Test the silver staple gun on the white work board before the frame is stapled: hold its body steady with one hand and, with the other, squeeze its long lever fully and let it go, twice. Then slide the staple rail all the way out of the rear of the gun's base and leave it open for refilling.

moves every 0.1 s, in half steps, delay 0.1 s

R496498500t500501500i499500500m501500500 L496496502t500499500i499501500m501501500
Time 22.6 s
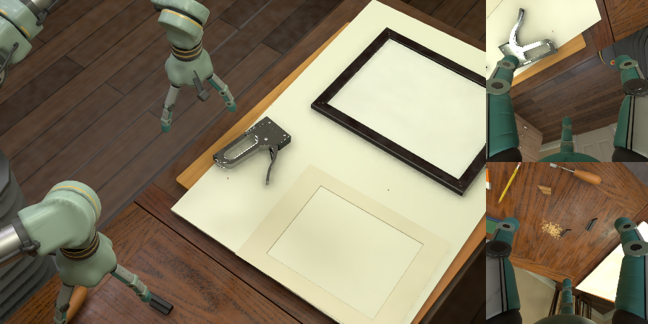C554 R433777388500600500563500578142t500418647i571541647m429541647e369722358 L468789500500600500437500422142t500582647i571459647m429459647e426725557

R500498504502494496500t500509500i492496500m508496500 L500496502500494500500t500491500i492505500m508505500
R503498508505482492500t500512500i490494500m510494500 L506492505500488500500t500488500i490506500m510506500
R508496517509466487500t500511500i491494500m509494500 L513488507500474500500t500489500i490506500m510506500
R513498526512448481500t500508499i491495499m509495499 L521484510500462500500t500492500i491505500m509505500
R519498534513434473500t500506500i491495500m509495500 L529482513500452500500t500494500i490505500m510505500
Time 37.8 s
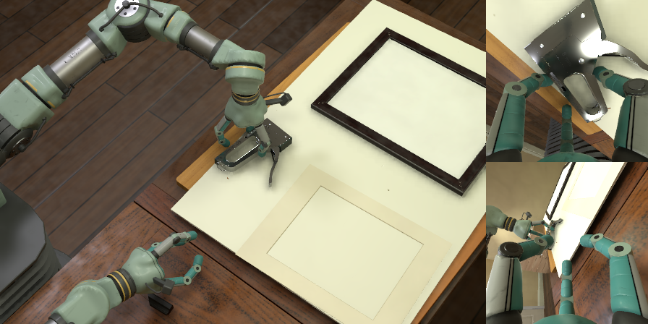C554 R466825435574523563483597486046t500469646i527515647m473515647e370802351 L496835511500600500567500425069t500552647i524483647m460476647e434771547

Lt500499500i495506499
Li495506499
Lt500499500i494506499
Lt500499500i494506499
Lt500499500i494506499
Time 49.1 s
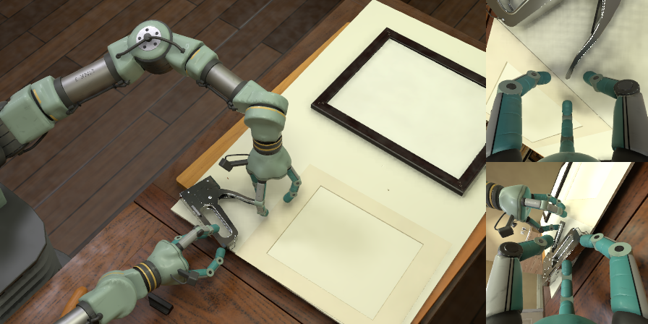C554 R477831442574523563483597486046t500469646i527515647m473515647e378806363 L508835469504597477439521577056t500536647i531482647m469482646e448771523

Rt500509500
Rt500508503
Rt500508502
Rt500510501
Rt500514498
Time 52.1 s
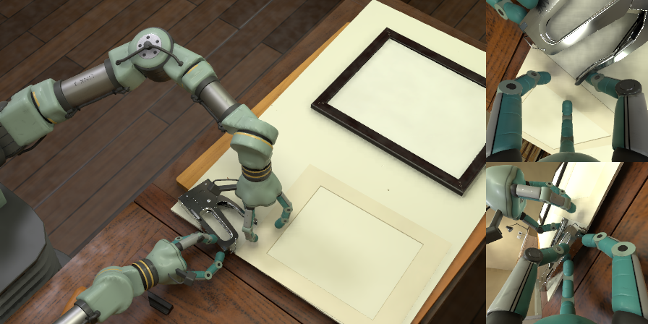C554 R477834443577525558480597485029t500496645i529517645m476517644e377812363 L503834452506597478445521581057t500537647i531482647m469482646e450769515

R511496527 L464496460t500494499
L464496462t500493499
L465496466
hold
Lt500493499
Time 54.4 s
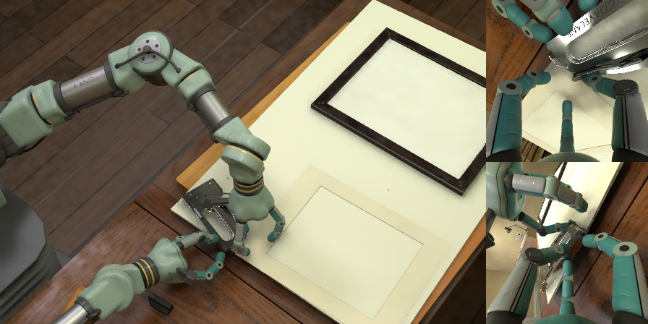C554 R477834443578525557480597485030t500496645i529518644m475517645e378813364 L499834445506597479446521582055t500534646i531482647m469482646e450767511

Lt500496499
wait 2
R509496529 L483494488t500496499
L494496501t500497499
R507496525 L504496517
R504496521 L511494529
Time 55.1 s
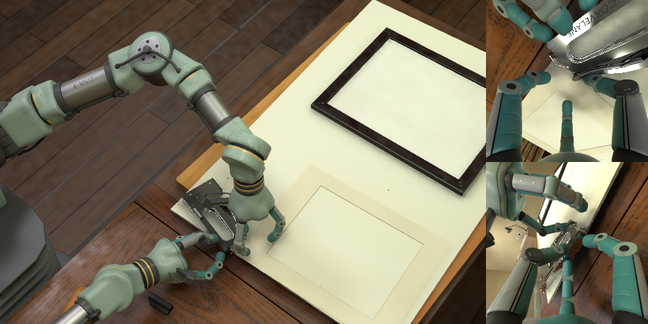C554 R478834443578525558480597485029t500496645i529518645m475517645e378813365 L500834446505597478446521581055t500535646i531482647m469482646e450768512

R499496512502496496500 L514494542e502516518
R494496503 L515494550t500498500
R492496499 L511494551
R499496514 L498494538t500499500
R501498514 L500496538t500498500
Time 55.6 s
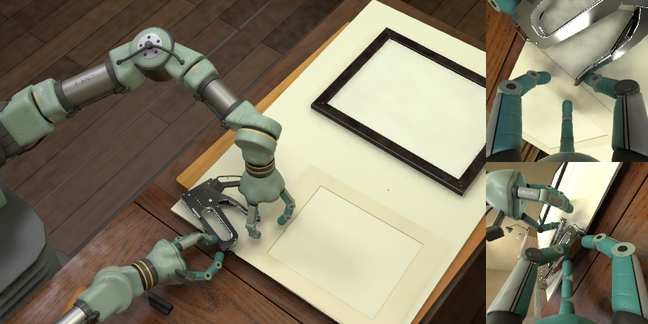C554 R477834442578524558481597486029t500496645i528517645m474516646e377813363 L505834457505597478444521580055t500535646i531482647m469482646e449770518

R499498510 L502496538
R497498508 L509496533
R495498506 L515496528t500498500
L514496518
L507496511t500501500
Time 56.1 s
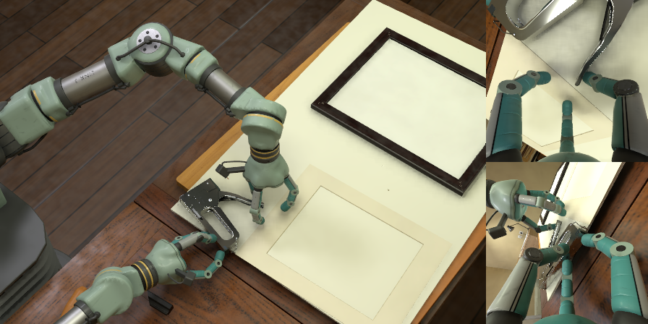C554 R477834443577523559482597486028t500496645i528516646m474515647e377814363 L508834465504597477443521579055t500534647i531482647m469482646e449771521

Lt500502500
hold
hold
R497498492500498500500 L496496496500498500500
R498496484500494500500 L497496492500496500500
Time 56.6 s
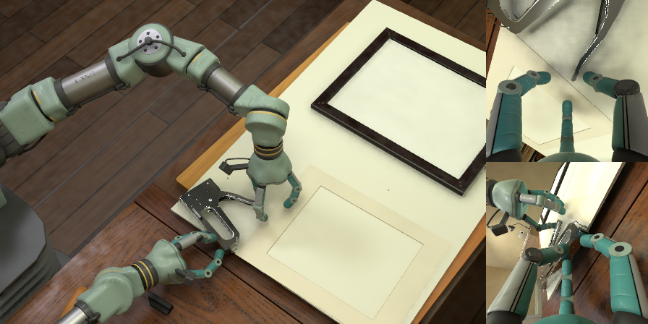C554 R476834443577523560482597486028t500496645i527515646m474515647e377814363 L508834465504597477442521579056t500536647i531482647m469482646e449771520

R502496484 L493496489500496500500
R503496494 L489496489
R504498504 L485496486
R503496508 L482498482
R501496506 L482496476
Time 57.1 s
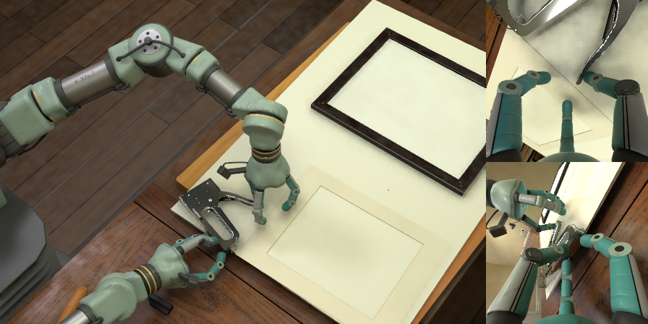C554 R478834442576523561482597486028t500496645i527516646m474515647e378810363 L507834463504597477441521578056t500536647i531482647m469482646e449770520

R499496508 L483496468
R501494510 L482496462
R501494512 L480496460e508504479
R502494516i498499500m498500501 L478496460
R504496519i499499500m498499501 L476496457t500497500
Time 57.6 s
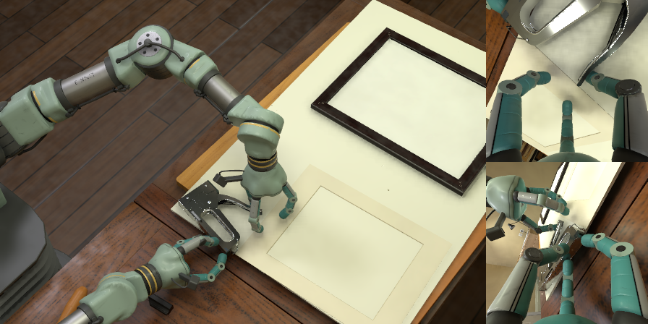C554 R478834441576524561482597485029t500496645i529517646m476517645e378809363 L506834458505597478442521579057t500538647i531482647m469482646e449770517

R506496521 L472496455
R506496523 L471496455498496504500t500496500
R508496523 L469496455
R507496525 L468498457t500495499
L466498458
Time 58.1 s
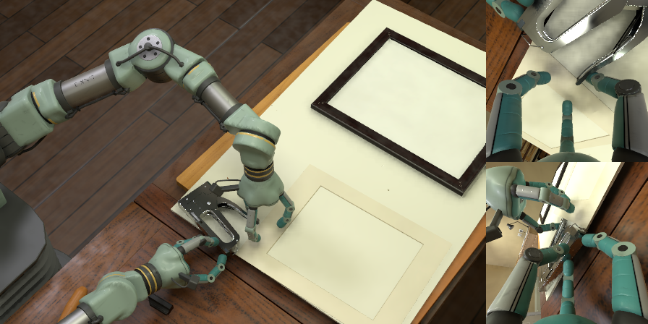C554 R478834441576524561481597485029t500496645i529517645m476517644e378809363 L504834452506598479443521579057t500538647i531482647m469482646e450769514

R509496527 L466496460t500494499
L466496460
R511494529 L466496460
Lt500494499
L469496471
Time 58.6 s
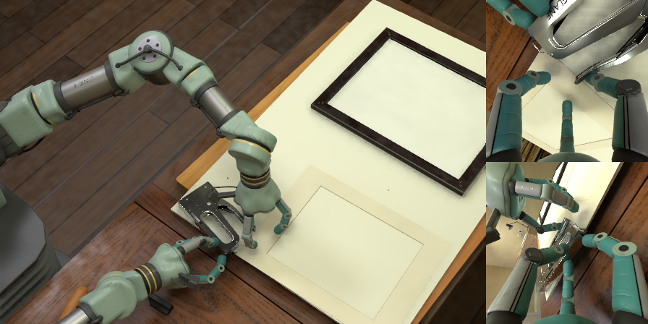C554 R478834441576525560481597485030t500496645i529518645m476517644e378808363 L502834449506598479444521580057t500538647i531482647m469482646e450768512

R511496531 Lt500493499
hold
hold
L471496471t500493499
L469496467
L468496462
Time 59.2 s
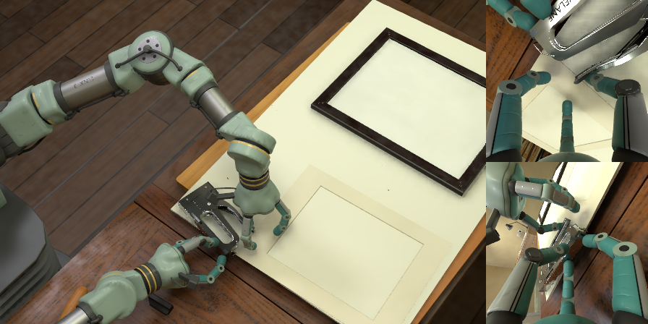C554 R478834441576525560480597484030t500496645i529518644m476517644e378808363 L502834448507598479444521580057t500537647i531482647m469482646e450768512

R513496533 L468496462t500492499
L465496464
L465496464
L465496466
L465496466t500492498
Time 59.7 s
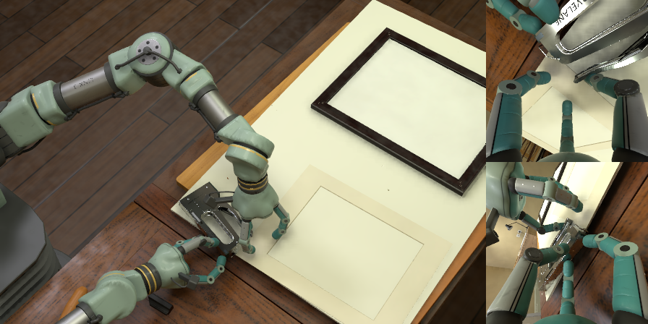C554 R478834440576525560480597484030t500496645i529518644m476517644e378808363 L501834446507598480445521581057t500537647i531482647m469482646e450767510

L465496468
L465494468
L465494468t500492498
L465494468
L472496477
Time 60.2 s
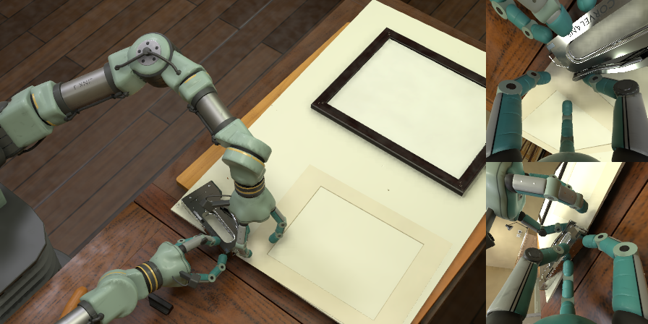C554 R478834441576525560480597485029t500496645i529518644m475517645e378808363 L500834444506598479444521580055t500534646i531482647m469482646e450767510

L470496475
Lt500495499
hold
Lt500496499
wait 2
L483494488t500497500
R507496529 L496494500
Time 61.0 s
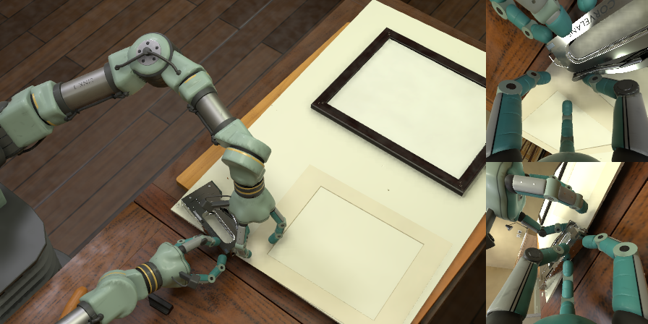C554 R478834441576525559480597485029t500496645i528518644m475517645e378809363 L500834444506598479444521580055t500534646i531482647m469482646e450767510

R505498527 L504496517t500497500e505516507
R502498520 L511496529
R497498514 L514496544t500497499
R493498505 L515496550
R492496503 L507494549t500499500
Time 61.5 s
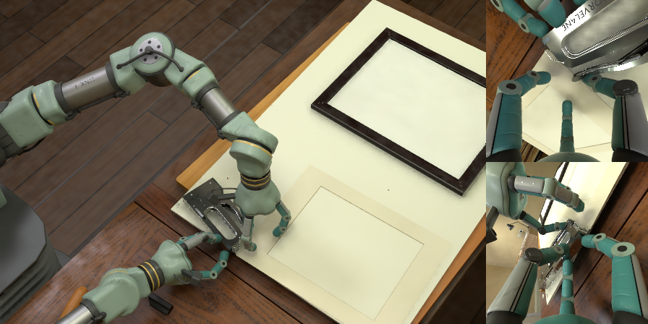C554 R479834441576524560481597485028t500496645i527517644m474516645e377810363 L505835452506597478442521579055t500534646i531482647m469482646e450769514

R498496516 L496494538
R499498514 L498496540t500498500
R499498510 L500496538
R497498508 L507496533
R495498506 L515496528
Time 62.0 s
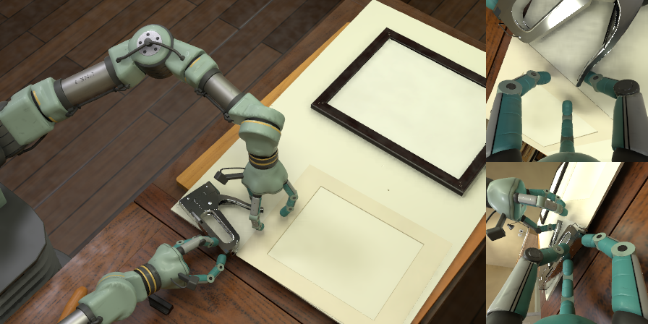C554 R478834441576524561482597485028t500496645i529516646m476516646e377810363 L506834462504597477442521578056t500536647i531482647m469482646e449770520

L514496518
Lt500501500
Lt500502500
hold
hold
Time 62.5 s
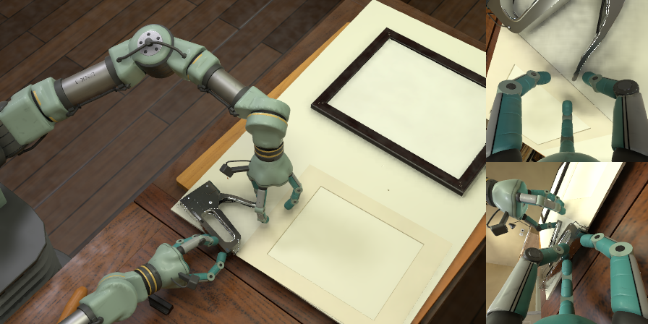C554 R477834442575523562482597486028t500496645i527515646m474515646e377810363 L509834465504597477440521578056t500535646i531482647m469482646e449771520

R494496499 L496484502
R490498497 L496470500
R486498499500500498500 L492458497502508498500
R484498500 L486454495502522496500e499486488
R483496506502500496500 L471460489507548495500e499486486
R483498508 L455468485511576493500e497484486
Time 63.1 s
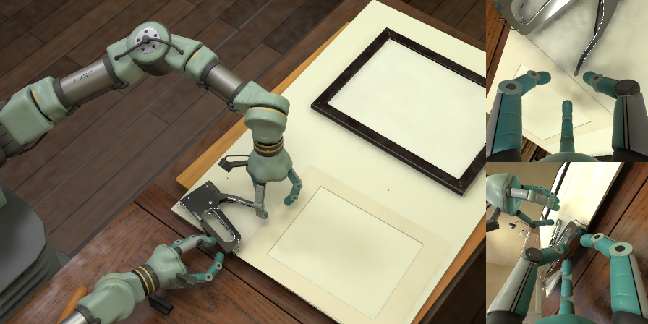C554 R476834441576522562483598486028t500496645i527515646m474515646e376813361 L508828464503597478447521582056t500536646i531482647m469482646e448767519

R485496510 L440478478515600491500
R485496510502500498500 L432486475517616490500
R487496513 L426496472517622488500
R489498513502500496500 L426502474517624488500e496480481
R488498515 L430510475517618490500e498486484
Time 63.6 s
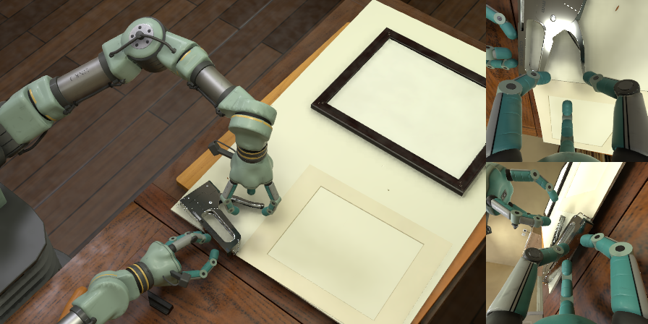C554 R473834444576520562484598487028t500496645i527515646m474515646e375818361 L494825459497599489523511597056t500536646i531482647m469482646e446761516

R488496515e499528510 L438518477515606491500
R488496515502500498500 L453530483511578493500
R491498513 L469540489506550497500
R493498511 L484542496504524498500
R493496507500500498500 L492538499
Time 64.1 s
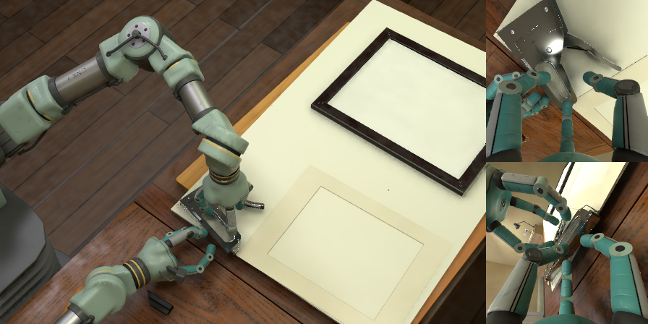C554 R472834447576518562486598489028t500496645i527515646m474515646e374824363 L484831456499600500577501564056t500536646i531482647m469482646e447762515

L496522500
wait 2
R498498500 Li501500500
Lm500499500
R498498502
hold
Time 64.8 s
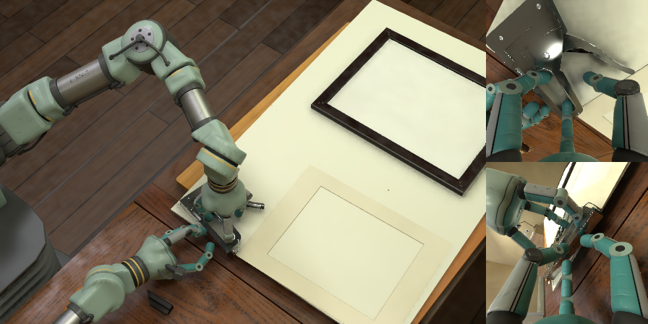C554 R471834447576518562486598489028t500496645i527515646m474515646e374825363 L484835456499600500578500563055t500536646i531482647m469482646e447763515

Re504484498
Re506472497
Re507464495 Li502501500m499500501
hold
hold
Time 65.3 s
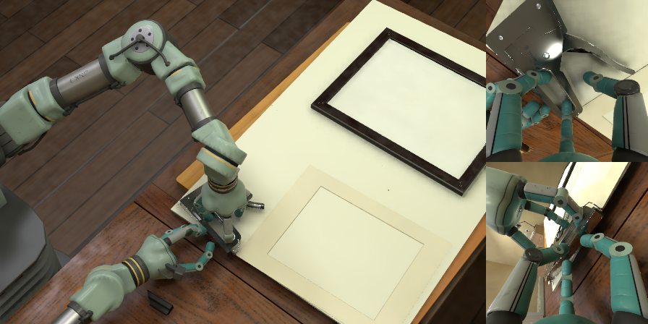C554 R471834447576517562487598489028t500496645i527515646m474515646e375820362 L484835456499600500578500563055t500536646i531482646m469482647e447763515

hold
hold
R507496507 L496502500m498500500
R519494514 L492504497500500498500i502500500
R526494519 L490506495
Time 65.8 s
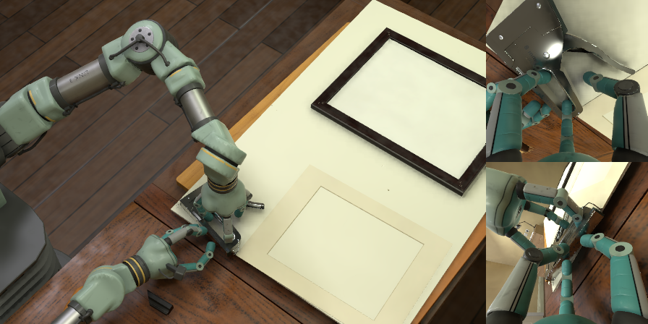C554 R473834448576518562486598489028t500496645i527516646m474515646e376819364 L484836456500600500578500563054t500536646i531484646m470483647e447763515

R528496517 L490504495i502498501
R531496515 L489504493m498495500
R533496509 L487504493i504490502m497493501
R532496501 Li505486503m497490501
R533498493 L485506492i506482503m497486502
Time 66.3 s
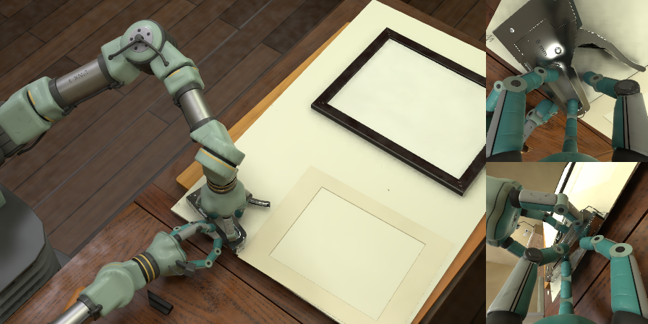C554 R477833449575519563485598488029t500496645i522517644m469516646e379815367 L484835455501600500578499563049t500536646i529496644m468494645e447763514

R538498486 Li507479504m497484502
R540498478500506496500 L485506492500502502500i509476504m498482502
R538496480 Li510474504m498481502
R531496487502506496500 L483506492500504502500i510472503m497479502
R529494487502506496500 Li511472503m496477503
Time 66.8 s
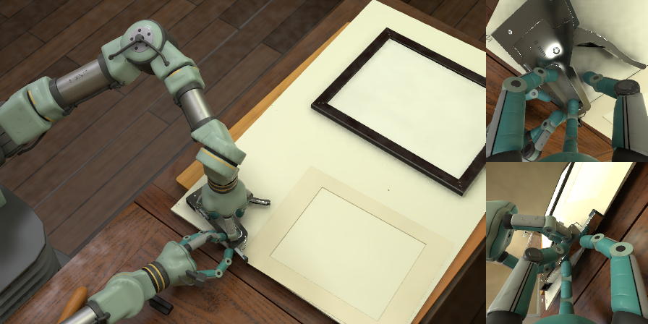C554 R482834442576519562485598488027t500496645i528515646m477515643e380811367 L484835456501600500578500563050t500536646i529490646m468494644e447763515

R529494487502508496500 L481506492500506500500i511474502m496475503
R526494487500510496500 L483506492500506500500i510478501m495474503
R520494486500510498500 L487506493502508500500m492472503
R512494481502512498500 L490506495502510502500i506494499m490471503
R507494473502514498500 L492506495502512502500i504500500m488470503
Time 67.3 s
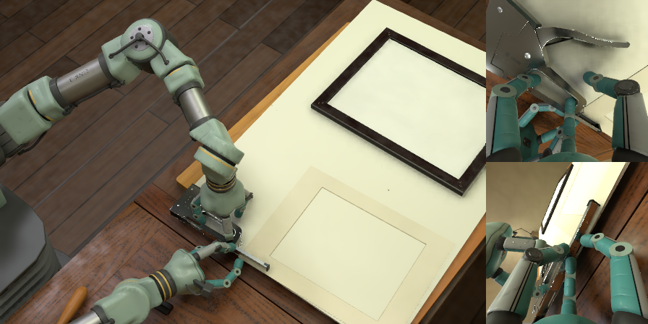C554 R487834437580518557485598489022t500496645i527515646m485516642e380812367 L484835455501600499579500561060t500536646i535464647m474490644e447763515

R507496467502514498500e492536495 L492506495502512502500i502505500m487469502
R511496467500512498500 L492506495504512500500i500507500m488469501
R515498473500510500500 L492506495504510500500i499510500m488472500
R517496476500508500500 L492506497504510500500i499511500
R516496480502506498500 Li500512500m488477500
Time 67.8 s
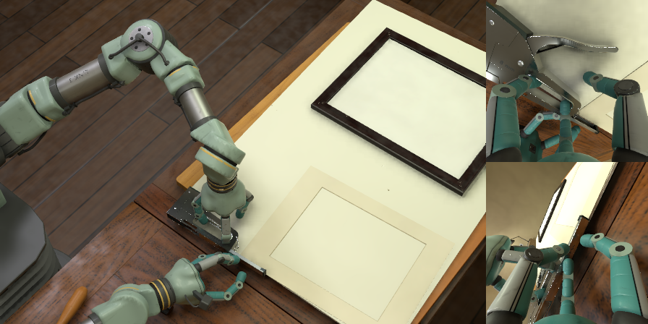C554 R489834429585518550484598491025t500496645i527515646m479515644e378815365 L484835455501600499582500558062t500536646i531468646m471478647e447763515

R516496484502506498500 L492506497502508500500i501513500
R513498487 L492506497502508500500i501515500
R511496491500506500500 Li502516500m490480499
R509496495 L494506497502508500500i502517500m490481500
Li502517500
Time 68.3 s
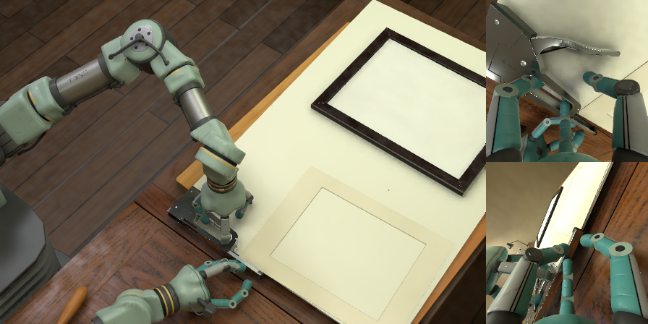C554 R492834426586518547484598491025t500496645i527515646m478515645e378815366 L484835455500600499582501557060t500536646i529472646m469478647e447763515

Li502518500m490482500
Li502518499m489483500
Li502519499m490483500
Li503519498m490483500
Li503518498m490483500
